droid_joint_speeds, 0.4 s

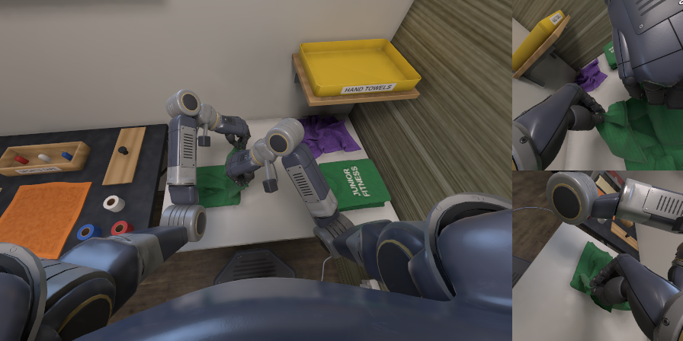R joints 5 21 -33 112 38 -101 -35, 360 7 975, 1 -4 -100, 18 98 -4, 0, tips 13 40 124, 22 50 126, 2 51 126, -12 47 121, -28 49 109. L joints -16 36 9 81 36 -100 -60, 500 4 974, 0 -9 -100, -17 98 -9, 0, tips 14 -42 125, 22 -54 127, 1 -53 126, -13 -47 122, -28 -49 109. Torso joints 652. Base. Head -6 60. Camera 100 -8 1496, 49 -5 -87, -11 -99 0

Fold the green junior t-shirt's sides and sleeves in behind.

[0.34, -0.26, 0.15, 0.10, 0.09, -0.11, -0.46, 1.00, 0.000, 0.000, 0.000, 0.000, 0.000, 0.000, 0.000, 0.000, 0.000, 0.000, 0.000, 0.000, 0.000, 0.000, 0.000, -0.21, 0.05, -0.14, -0.16, -0.16, 0.23, 0.18, 1.00, 0.000, 0.000, 0.000, 0.000, 0.000, 0.000, 0.000, 0.000, 0.000, 0.000, 0.000, 0.000, 0.000, 0.000, 0.000, 0.000, 0.000, 0.000, 0.000, 0.00, 0.00]
